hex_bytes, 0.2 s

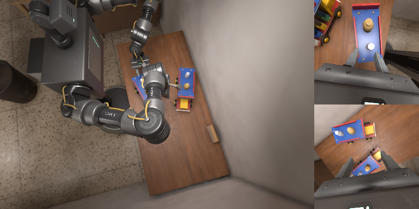R 62 937 321, 25 96 9, -4 10 -99, 80. L -94 1077 479, 10 91 -40, -98 2 -20, 46. Camera 1310, 0 97 24, 100 0 0

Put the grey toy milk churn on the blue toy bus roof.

8097F57EA80080080045E71B5D365B8F77956B446C
